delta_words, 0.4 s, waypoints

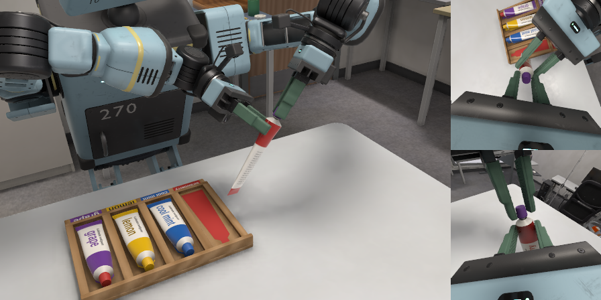R 60 373 696, 72 38 -59, -39 -48 -78, 36. L 86 341 701, -52 82 -25, 0 29 96, 24. Base. Camera 553, -2 51 86, 100 5 0

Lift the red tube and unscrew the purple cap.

R right 0 tipaway 0 close 6 L right 0 tipnear 22 cw 35 tipright 10 B500500500
